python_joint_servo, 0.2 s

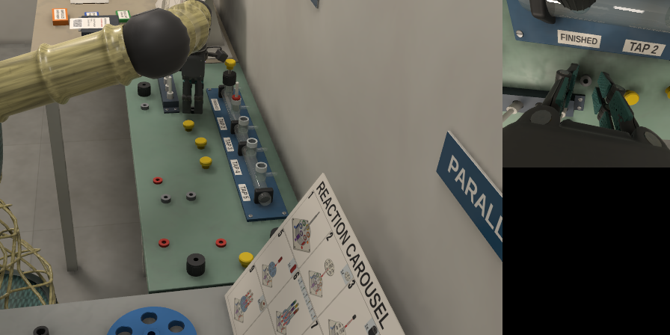R joints 112 6 71 99 -70 -71 88, 625 217 29, 0 0 -100, -4 -100 0, 36. Torso joints 472. Camera 616 -1268 881, 9 81 -58, 100 -7 7
arm.servo_j([1.949, 0.099, 1.239, 1.720, -1.222, -1.246, 1.535])
arm.gripper.move(0.036)
torso.move(0.472)

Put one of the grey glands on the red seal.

arm.servo_j([1.937, 0.099, 1.239, 1.722, -1.235, -1.243, 1.541])
